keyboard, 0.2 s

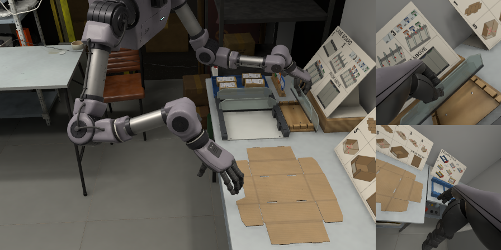R 73 746 756, 0 100 0, 93 0 -38, 96, tips 15 -12 123, 26 105 124, 5 106 125, -16 106 122, -40 102 103. L 504 890 1445, 8 100 0, -99 8 9, 0, tips 15 -42 124, 21 -54 126, 5 -53 124, -11 -50 122, -28 -48 109. Base. Camera 1016, -1 59 81, 100 2 0

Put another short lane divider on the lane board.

L> a6 r23 w1
